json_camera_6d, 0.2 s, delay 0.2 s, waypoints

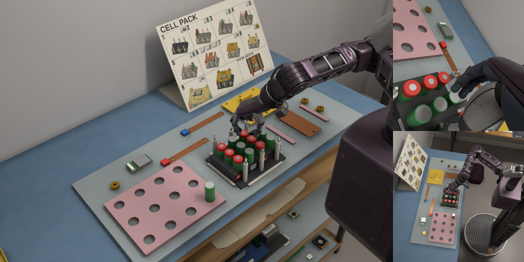R 137 3 1091, 3 77 63, -94 -19 28, 33, tips 13 16 105, 20 62 105, 5 63 105, -8 33 55, -18 33 50. Base. Camera 1708, -4 -76 -65
{"arm": {"position": [0.137, 0.003, 1.091], "rotation": [-0.332, 0.605, -0.724, -0.943, -0.188, 0.276], "gripper": 0.033, "thumb": [0.013, 0.016, 0.105], "index": [0.020, 0.062, 0.105], "middle": [0.005, 0.063, 0.105], "ring": [-0.008, 0.033, 0.055], "little": [-0.018, 0.033, 0.050]}, "base": [0.000, 0.000, 0.000]}

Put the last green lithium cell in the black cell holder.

{"arm": {"position": [0.053, 0.088, 1.027], "rotation": [-0.700, 0.481, -0.527, -0.713, -0.429, 0.555], "gripper": 0.034, "thumb": [0.013, 0.016, 0.105], "index": [0.020, 0.063, 0.105], "middle": [0.005, 0.063, 0.105], "ring": [-0.008, 0.033, 0.054], "little": [-0.018, 0.033, 0.050]}, "base": [0.000, 0.000, 0.000]}
